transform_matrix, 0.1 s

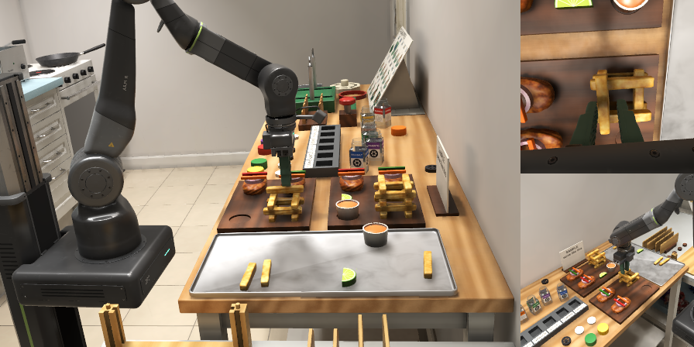R 469 118 99, 0 0 -100, 9 -100 0, 23. Base. Camera 698 -1141 580, -21 92 -34, 98 19 -9
matrix: 0.996 0.089 0.001 0.469 0.089 -0.996 0.001 0.118 0.001 -0.001 -1.000 0.099; gripper: 0.023
base: 0.000 0.000 0.000

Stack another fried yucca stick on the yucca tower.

matrix: 0.975 0.221 0.000 0.500 0.221 -0.975 0.001 0.093 0.000 -0.001 -1.000 0.114
